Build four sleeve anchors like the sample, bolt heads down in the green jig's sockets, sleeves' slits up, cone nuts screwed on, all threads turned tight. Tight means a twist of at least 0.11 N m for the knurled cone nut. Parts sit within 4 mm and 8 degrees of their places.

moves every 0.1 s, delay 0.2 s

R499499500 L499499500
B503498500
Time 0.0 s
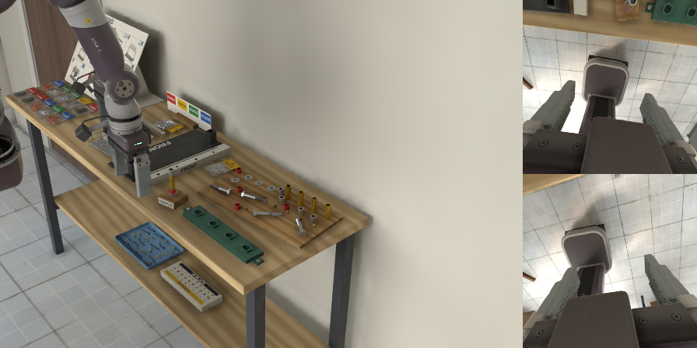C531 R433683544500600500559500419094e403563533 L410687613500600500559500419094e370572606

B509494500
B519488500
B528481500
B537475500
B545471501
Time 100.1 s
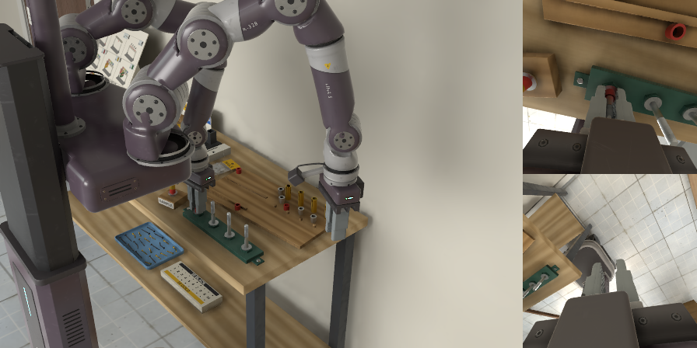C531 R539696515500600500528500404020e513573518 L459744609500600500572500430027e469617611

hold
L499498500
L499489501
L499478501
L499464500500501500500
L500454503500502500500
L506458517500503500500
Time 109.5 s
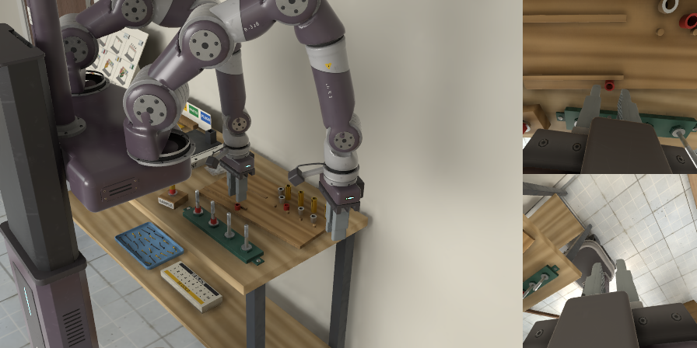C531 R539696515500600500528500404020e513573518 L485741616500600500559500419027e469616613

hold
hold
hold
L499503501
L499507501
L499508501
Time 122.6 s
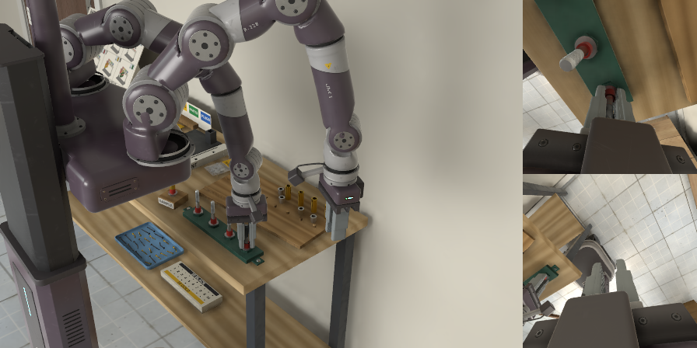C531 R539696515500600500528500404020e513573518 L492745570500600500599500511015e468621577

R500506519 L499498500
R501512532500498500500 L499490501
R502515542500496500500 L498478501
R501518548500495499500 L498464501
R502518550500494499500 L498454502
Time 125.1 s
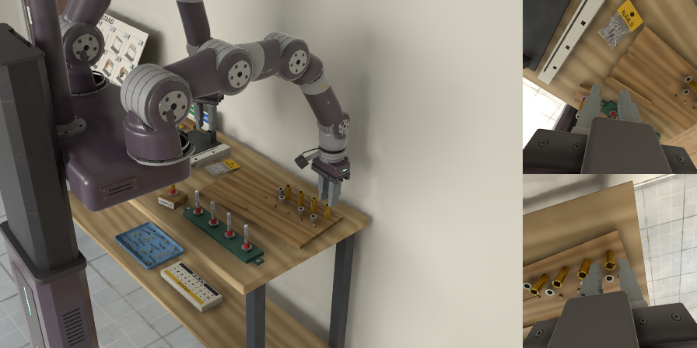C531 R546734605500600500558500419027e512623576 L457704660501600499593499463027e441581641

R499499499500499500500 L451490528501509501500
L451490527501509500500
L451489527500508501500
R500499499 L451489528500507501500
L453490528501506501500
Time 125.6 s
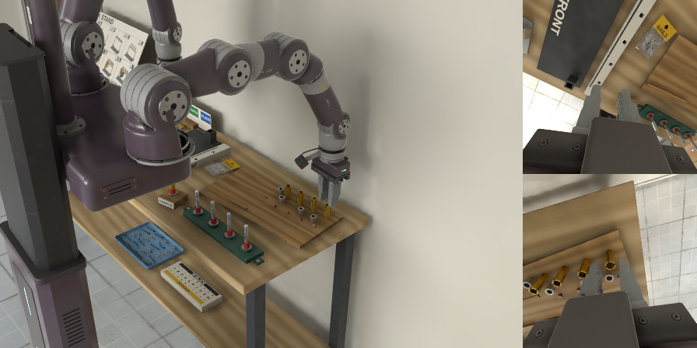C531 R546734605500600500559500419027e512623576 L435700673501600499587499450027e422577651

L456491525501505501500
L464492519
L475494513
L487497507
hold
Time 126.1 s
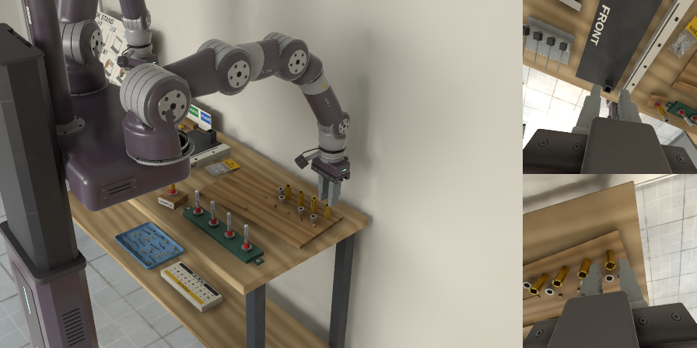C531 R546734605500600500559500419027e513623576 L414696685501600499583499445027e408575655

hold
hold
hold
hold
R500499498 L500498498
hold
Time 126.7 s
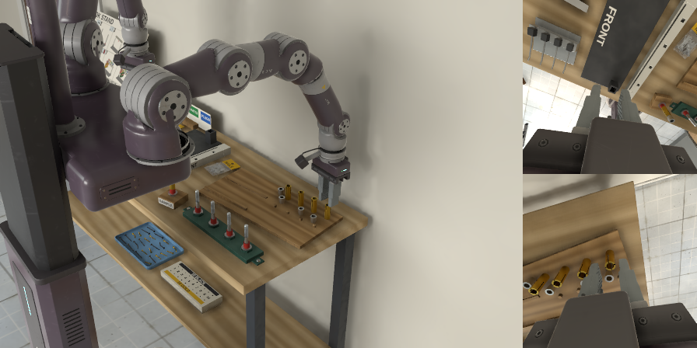C531 R546734605500600500559500419027e513623576 L414696686500600500583500444027e408575655

L500499498
hold
R500499499
R500500499
R500504499
R500508499
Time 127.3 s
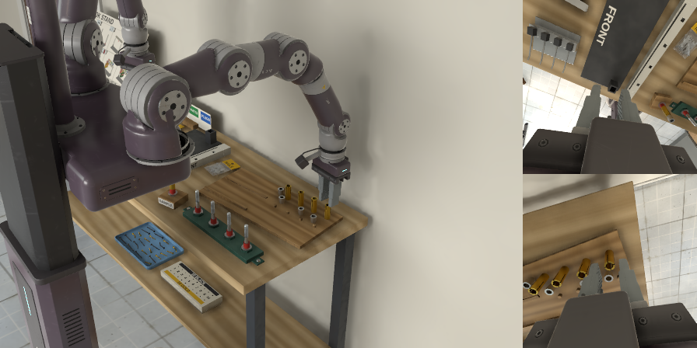C531 R546734605500600500559500419027e513623576 L414696685500600500583500444027e408575655

R500511499
R500511500
R499509499
R500506499
hold
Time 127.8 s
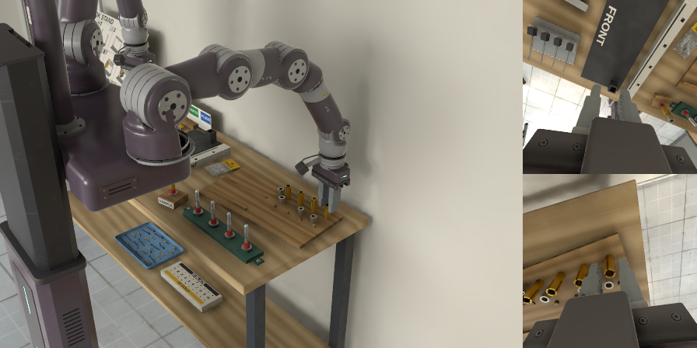C531 R546740605500600500559500419027e512629576 L414696685500600500583500444027e408575655

hold
hold
hold
R499499499500500500473
hold
hold
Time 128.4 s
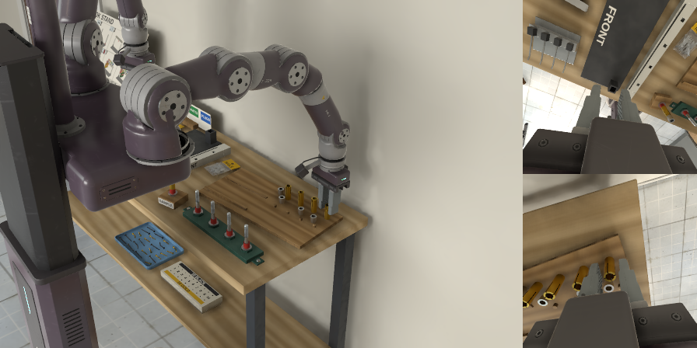C531 R546741605500600500559500419014e512630575 L414696685500600500583500444027e408575655

hold
R500494499
R500485499
R496474499
R489465499
R476465500
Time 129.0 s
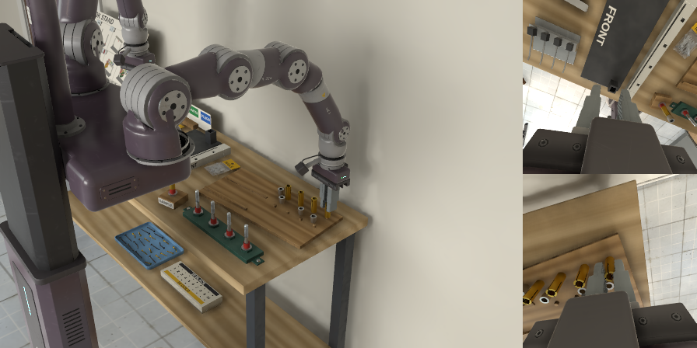C531 R546737605500600500559500419015e512624576 L414696685500600500583500444027e408575655

R460475502
R449485502
R446490502
R446492501
R445493501
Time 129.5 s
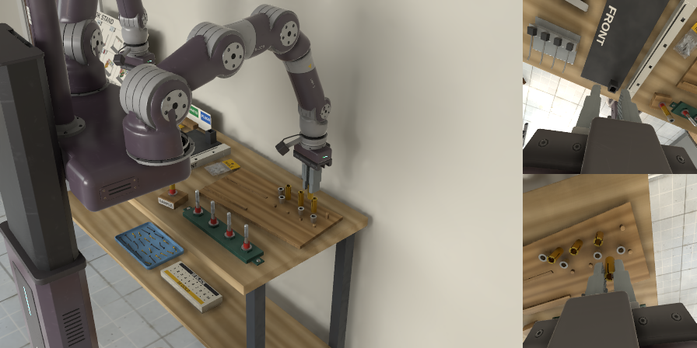C531 R526724606501600500559500419015e503605581 L414696685500600500583500445027e408575655

R445493502
R445493502
R446493501
R446493502
R446493502
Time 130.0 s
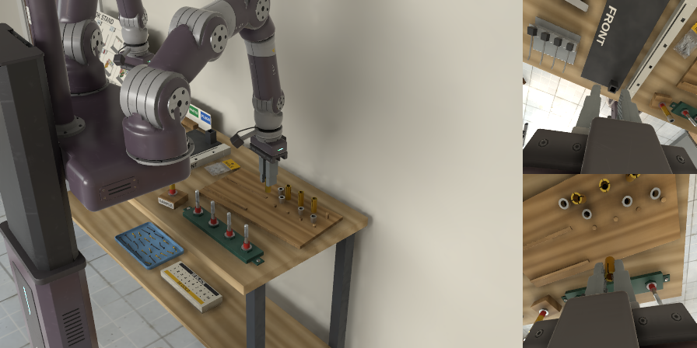C531 R501721608501600500559500419015e487597588 L414696685500600500583500444027e408575655

R445493501
R446494501
R448494502
R456496501
R467499500e475498507 Le500500499
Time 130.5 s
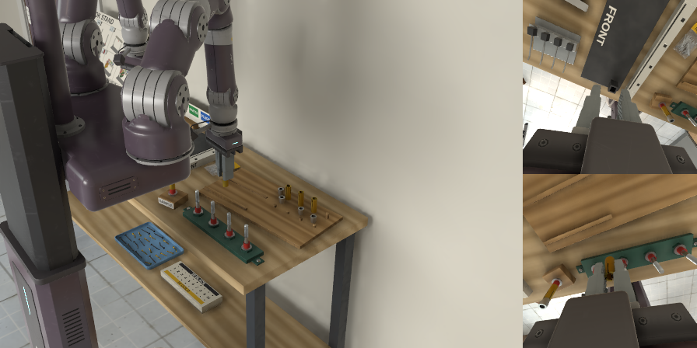C531 R473717610500600500559500419015e467592593 L414696685500600500583500445027e408575655

R480500500
hold
R498500499
hold
hold
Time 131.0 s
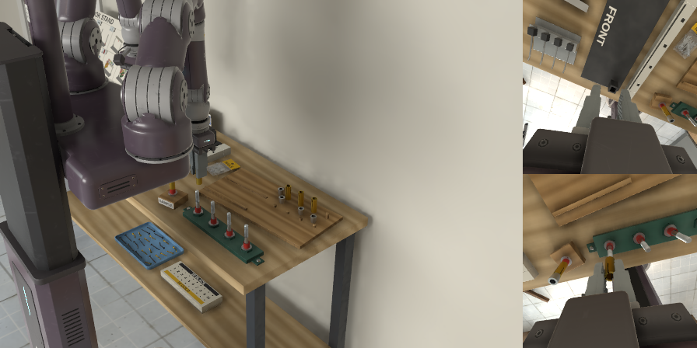C531 R461717611500600500559500419015e460592595 L414696685500600500583500444027e408575655

R498503497
R496506496
R496508496
R497507497
R498506498
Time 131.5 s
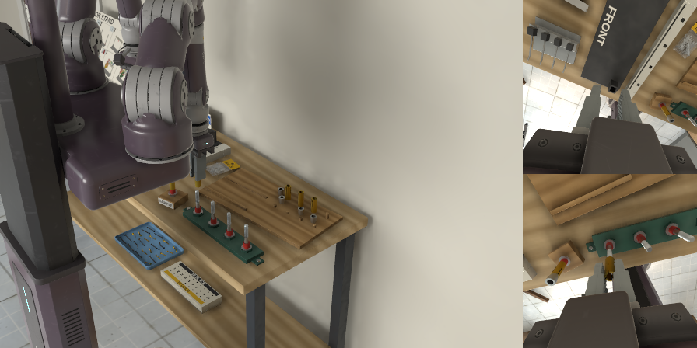C531 R460719610500600500559500419015e459594596 L414696685500600500583500444027e408575655

R499505499
R500505499
R500507499
R500512498
R500517498
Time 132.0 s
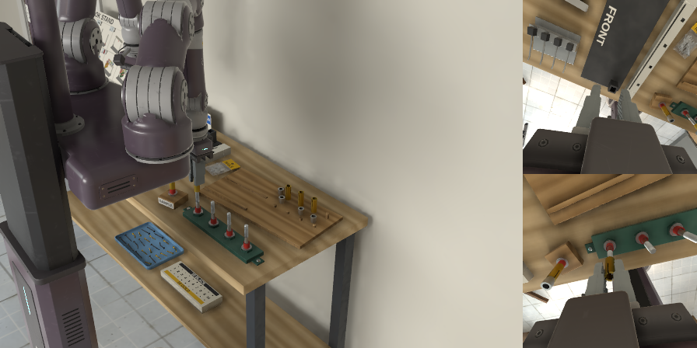C531 R460723610500600500559500419015e459597597 L414696685500600500583500444027e408575655

R500522499
R499524499
R499518499
R500509499
R500503499
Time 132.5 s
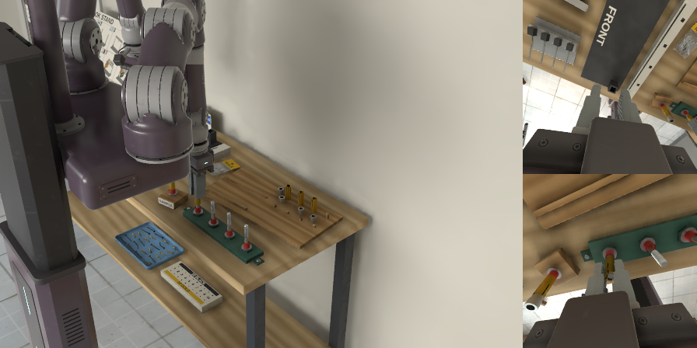C531 R460734610500600500559500419015e459607600 L414696685500600500583500444027e408575655

hold
hold
hold
R500499499500500500512
hold
hold
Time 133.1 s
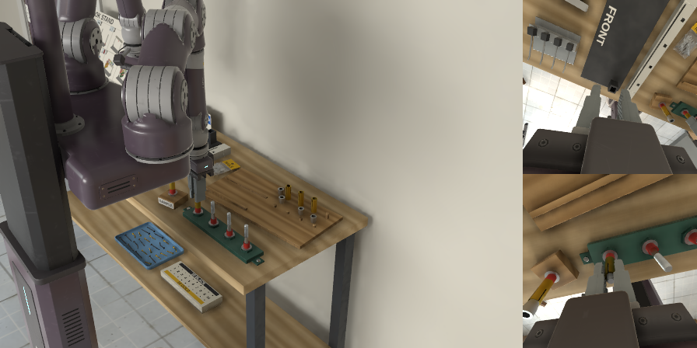C531 R460735610500600500559500419022e459608600 L414696685500600500583500444027e408575655

hold
R500494498
R500485498
R507476501
R520471506
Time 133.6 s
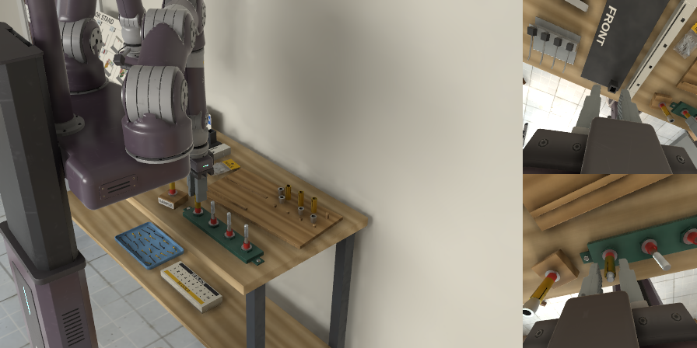C531 R460731610500600500559500419027e459606599 L414696685500600500583500444027e408575655

R534476510
R545488513
R551498515
R554502516
R554503516
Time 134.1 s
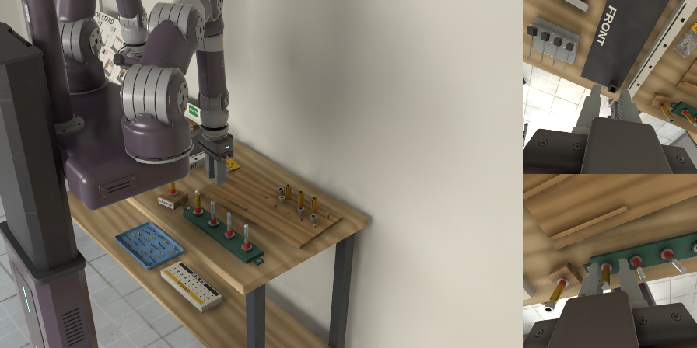C531 R478723615499600500559500419027e473599596 L414696685500600500583500444027e408575655

R553503516
R553503515
R553503515
R551507515
R547514514
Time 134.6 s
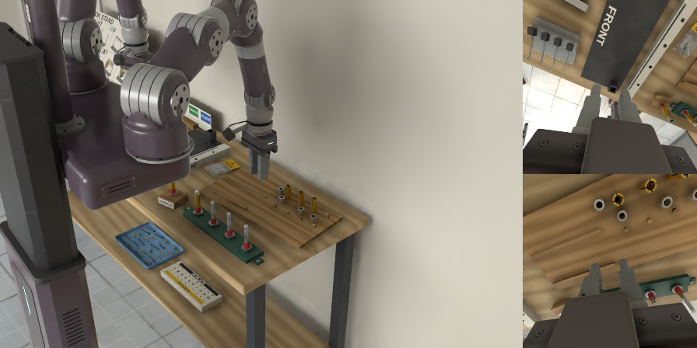C531 R506725624499600500559500419027e489608592 L414696685500600500583500444027e408575655

R535519510
R519521505
R506517501
R501508500
hold
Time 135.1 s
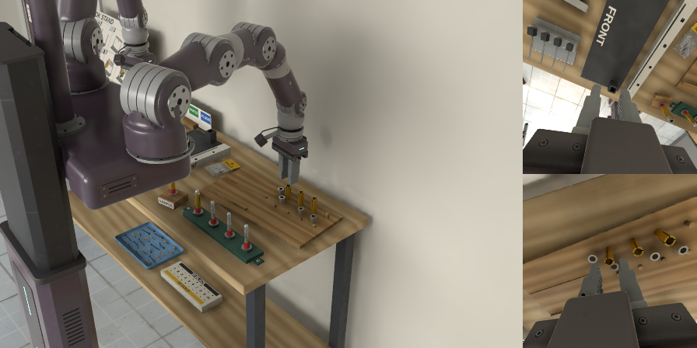C531 R521734628499600499559500419027e496624590 L414696685500600500583500444027e408575655

hold
R499500499
hold
hold
hold
hold
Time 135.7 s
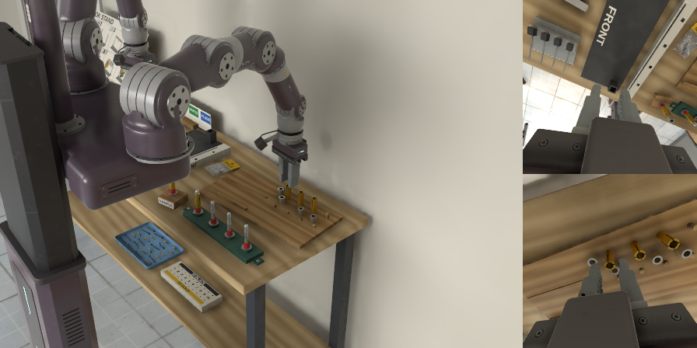C531 R521734628500600500559500419027e496624590 L414696685500600500583500444027e408575655

R500504499
R500509499
R499512498
R500511498
R500509498
R500506499501501499500
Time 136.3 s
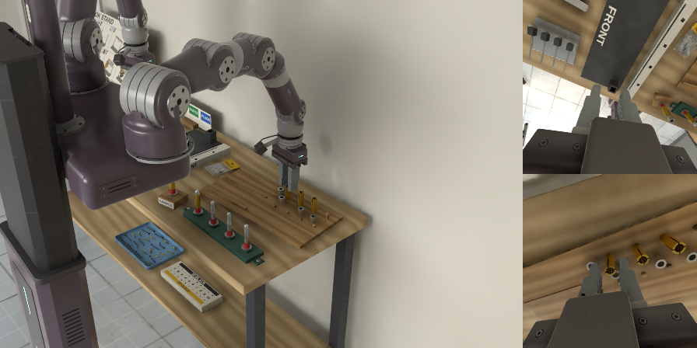C531 R521740628500600500559500419027e496629590 L414696685500600500583500444027e408575655

R499503499
hold
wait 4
R501498498
hold
hold
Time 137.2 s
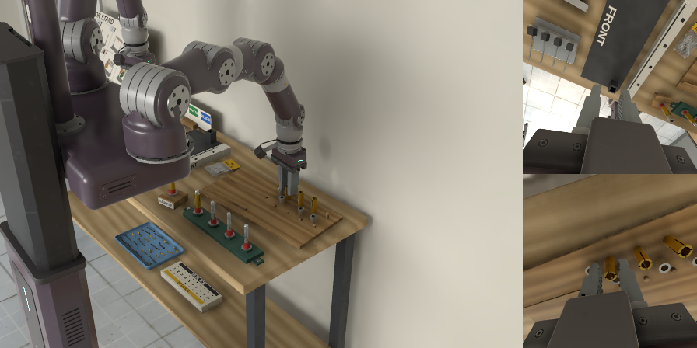C531 R521741628500600500558500419027e496631590 L414696685500600500583500444027e408575655

hold
R499499499500500500473
hold
hold
hold
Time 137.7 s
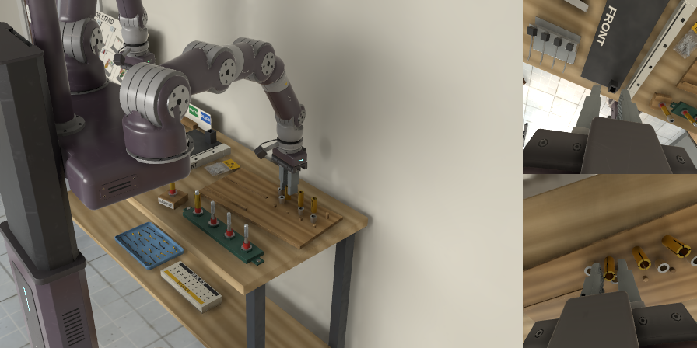C531 R521741628500600500558500419015e496631590 L414696685500600500583500444027e408575655

R500494499
R500483499
R495471496
R487462491
R475463482
R462473474499499501500
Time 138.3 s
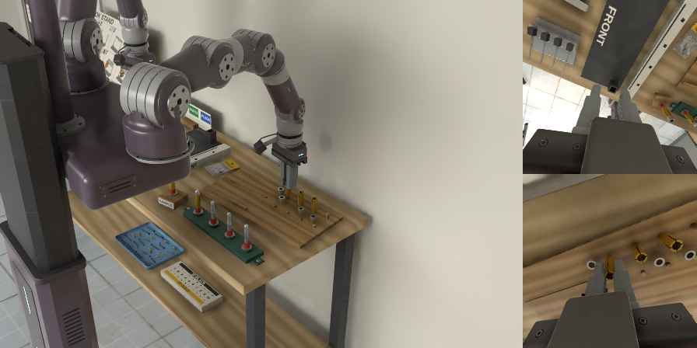C531 R520733628501600501558500419015e495618590 L414696685500600500583500444027e408575655

R454482469
R451487467
R451488467
R451489467
R451489468
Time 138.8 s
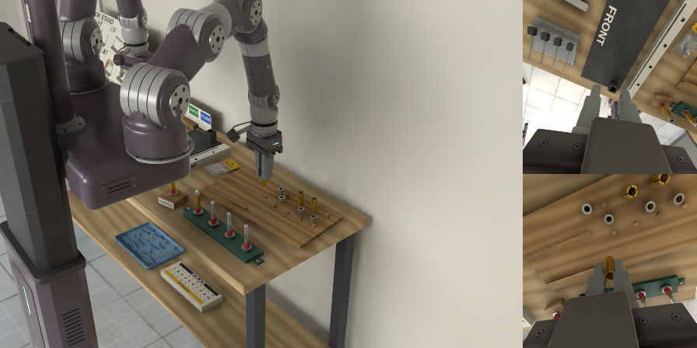C531 R496721613501600500559500419015e485598590 L414696685500600500583500445027e408575655

R452490468
R459492471
R469496478
R481499486
hold
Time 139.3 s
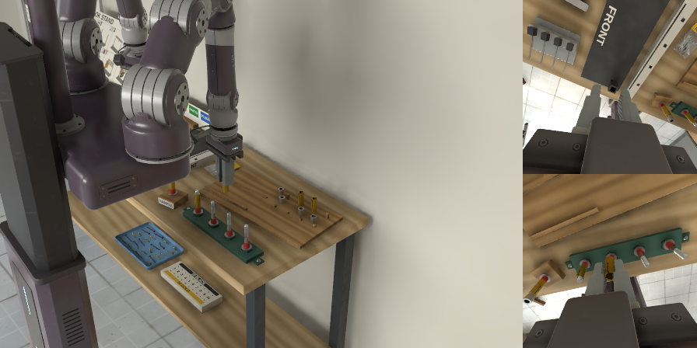C531 R474717599500600500559500419015e472590590 L414696685500600500583500445027e408575655

R498500498
hold
hold
R497503497
R496506495
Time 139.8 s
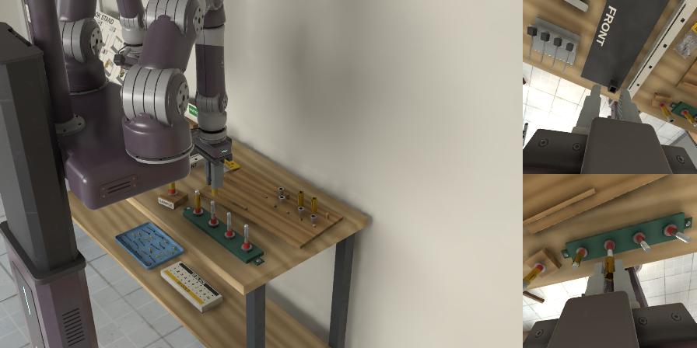C531 R472717598500600500559500419015e470590590 L414696685500600500583500444027e408575655

R496508496
R497507497
R498506498
R499505499
R500505499
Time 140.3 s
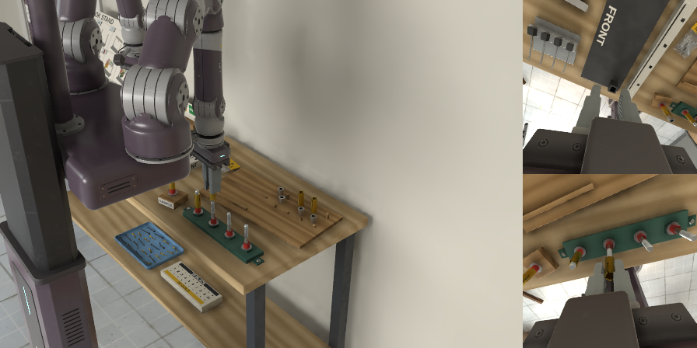C531 R471720597500600500559500419015e469594592 L414696685500600500583500444027e408575655

R500507499
R500512499
R500517498
R500522498
R500523499
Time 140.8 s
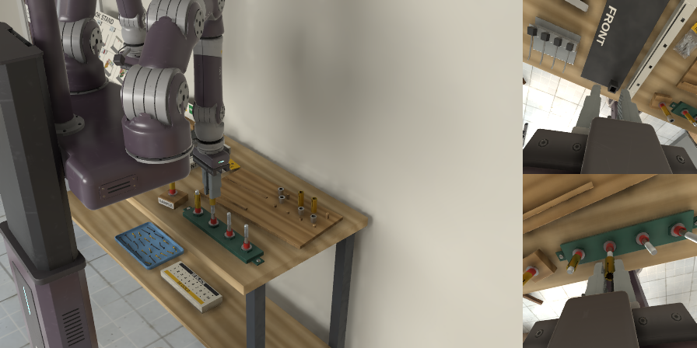C531 R471725597500600499559499419015e470600594 L414696685500600500583500444027e408575655

R499518499
R499510499
hold
R500500499
hold
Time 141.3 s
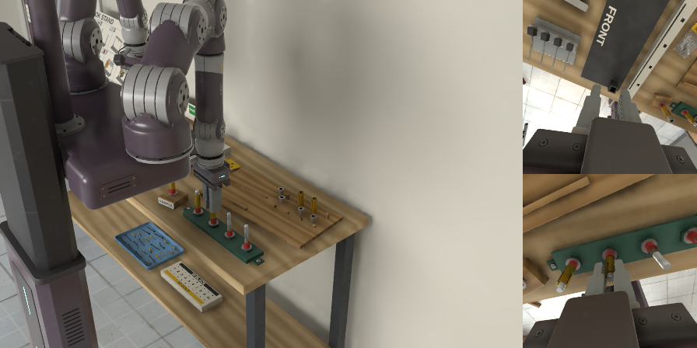C531 R471735597500600500559500419015e470608596 L414696685500600500583500444027e408575655

hold
R500499499500500500512
hold
hold
hold
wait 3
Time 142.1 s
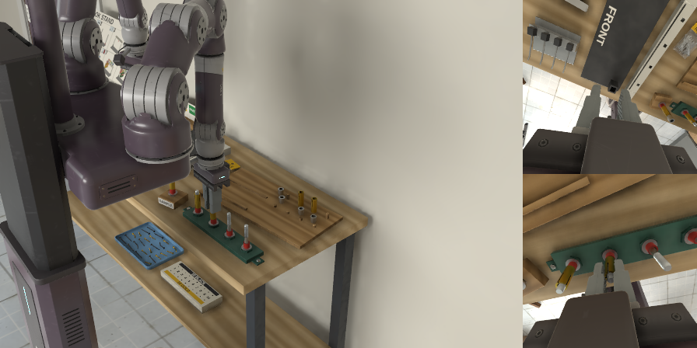C531 R471735597500600500559500419019e470608596 L414696685500600500583500444027e408575655

hold
R500495499
R500486499
R508480502501500500500
R522478508
R535483513
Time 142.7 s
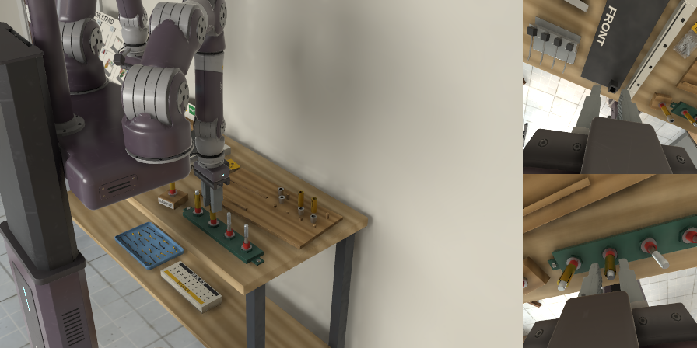C531 R471731597500600500559500419027e471603594 L414696685500600500583500444027e408575655

R544492517
R548499519
R548502520
R548503520
R548503519
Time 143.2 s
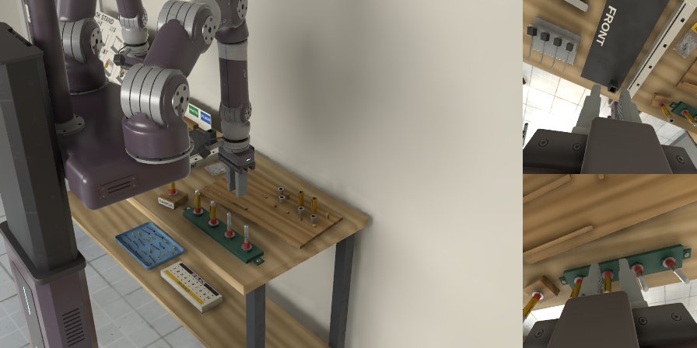C531 R491726605500600500559500419027e486601590 L414696685500600500583500444027e408575655

R549503519
R549503519
R548505519
R545509518
R534513514
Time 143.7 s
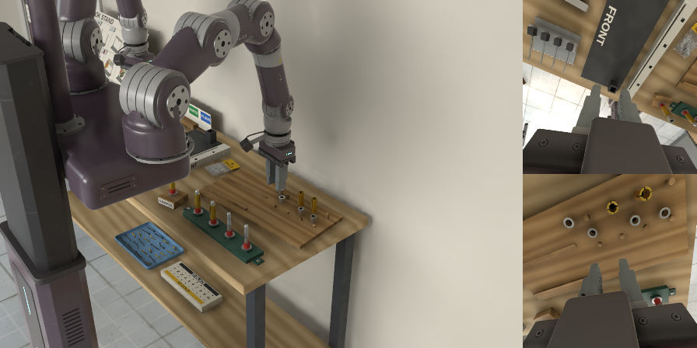C531 R519728616499600500559500419027e498611586 L414696685500600500583500444027e408575655

R519516507
R507514503
hold
R499502499
hold
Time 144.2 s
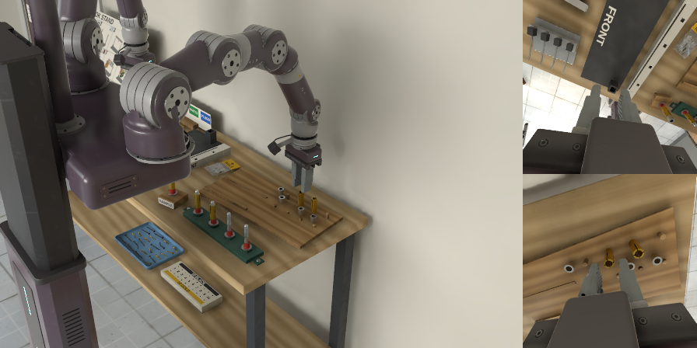C531 R529734620500600500559500419027e502623585 L414696685500600500583500444027e408575655

hold
R500499499
R500500499
R500504499
R499508499
R499510499
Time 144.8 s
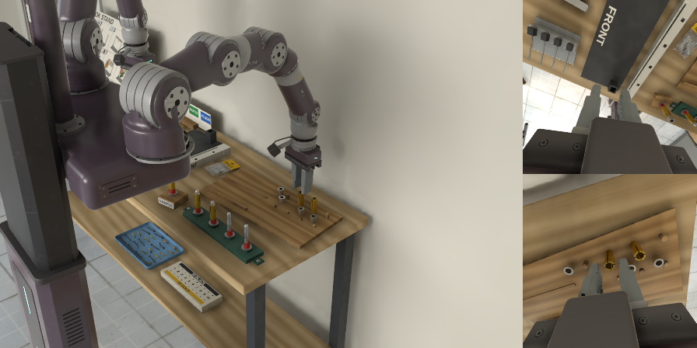C531 R529735620500600500559500419027e502624585 L414696685500600500583500444027e408575655

R500510500
R500509499
R500506499
hold
R500500499
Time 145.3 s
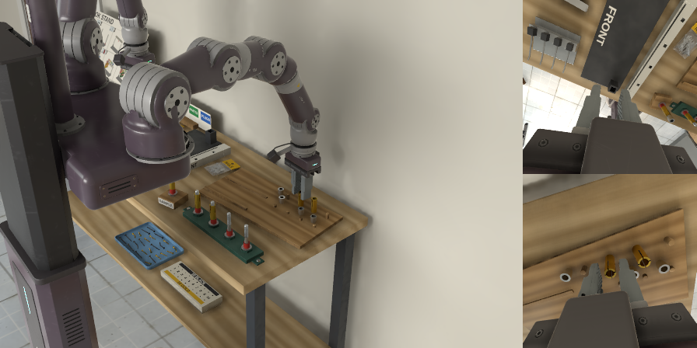C531 R529740621500600500559500419027e501629585 L414696685500600500583500444027e408575655

hold
hold
R500499499500500500473
hold
hold
hold
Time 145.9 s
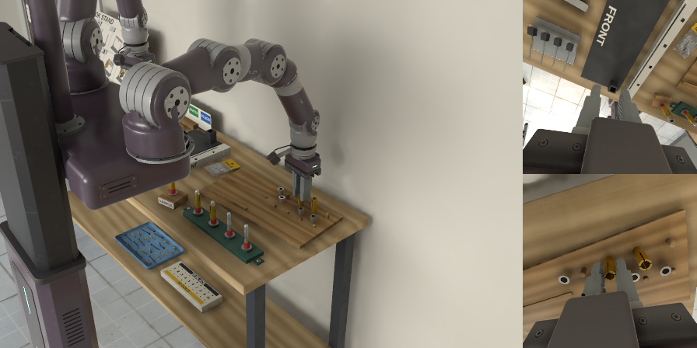C531 R529741620500600500559500419015e501630585 L414696685500600500583500444027e408575655

R500497499
R500488499
R498477498
R491466492
R481461484
R469468474
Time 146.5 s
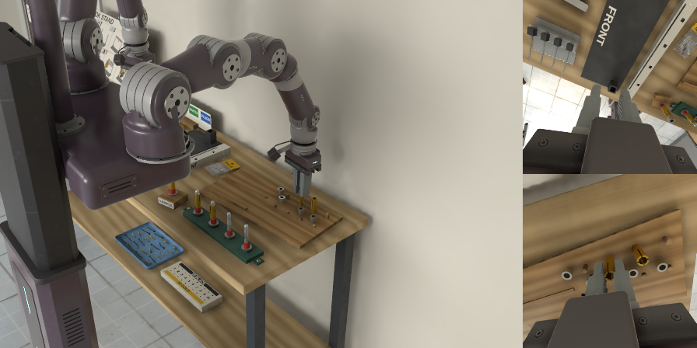C531 R529735620500600501559500419015e501620586 L414696685500600500583500444027e408575655

R459479466
R454486463
R454488462
R453489462499500501500
R454489462
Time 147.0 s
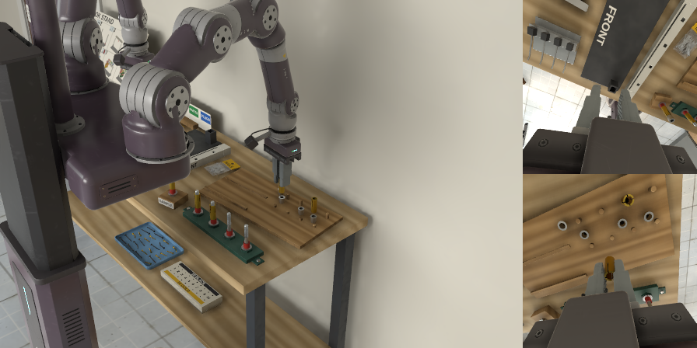C531 R508721604501600501559500419015e494598584 L414696685500600500583500445027e408575655

R454490462
R456491464
R465495471
R477498479
R488500489
